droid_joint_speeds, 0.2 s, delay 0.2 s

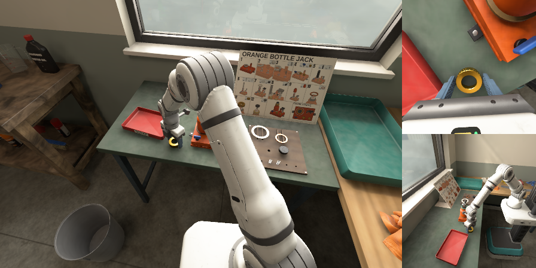R joints -34 44 96 0 40 -109, 534 325 2, 0 0 -100, -60 -80 0, 65. Torso joints 488. Base. Camera 2 156 684, 65 5 -75, 8 -100 0

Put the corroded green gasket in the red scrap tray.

[0.14, -0.28, -0.13, 0.00, 0.40, 0.48, 0.33, -0.001, 0.000, 0.000, 0.00]
